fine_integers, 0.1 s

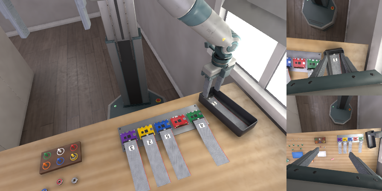R 622 -71 513, 0 0 -100, 0 100 0, 128. L 466 396 64, -5 -2 -100, -42 91 1, 58. Camera 1012 109 678, -68 -2 -73, 8 99 -11
62234,-7050,51311,-2,-31398,22,12800,46618,39590,6420,6708,-30190,72,5757

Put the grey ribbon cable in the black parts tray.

62222,-7051,51321,-2,-31411,16,12800,46607,39555,10940,6694,-30154,87,5757
